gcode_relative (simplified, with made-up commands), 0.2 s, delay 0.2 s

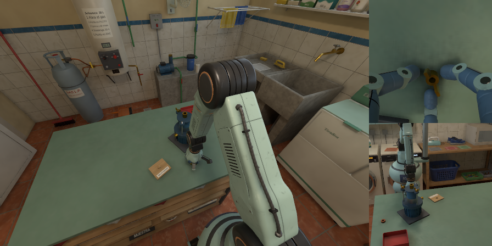R 392 -4 835, 0 0 -100, -10 99 0, 31, tips 0 -24 146, 20 11 147, -20 12 146. Base. Camera 44 182 1573, 66 -25 -71, -35 -94 0

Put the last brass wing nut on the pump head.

G91 G1 X0.0 Y0.0 Z0.0 A0.0 B0.0 C0.0 S17.0
M100 (thumb) 0.0 2.6 0.0
M100 (index) -2.9 -1.7 0.1
M100 (middle) 3.3 -1.4 0.0
